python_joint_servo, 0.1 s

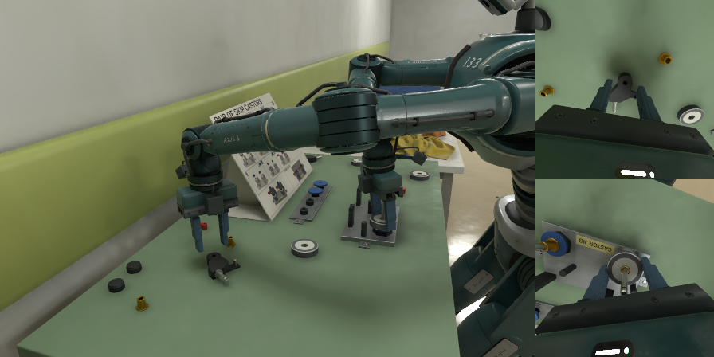R joints 93 -9 -106 98 -82 75 74, 265 105 896, -12 -7 -99, -51 86 0, 56. L joints 91 38 -106 60 98 -77 -20, 585 320 903, 0 0 -100, -66 -75 0, 43. Torso joints 404. Base. Camera 213 946 1290, 34 -88 -34, -94 -35 -4
right.servo_j([1.618, -0.157, -1.850, 1.710, -1.423, 1.315, 1.292])
right.gripper.move(0.056)
left.servo_j([1.583, 0.669, -1.850, 1.056, 1.711, -1.342, -0.352])
left.gripper.move(0.043)
torso.move(0.404)
base.move(0.000, 0.000, 0.000)

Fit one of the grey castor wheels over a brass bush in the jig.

right.gripper.move(0.066)
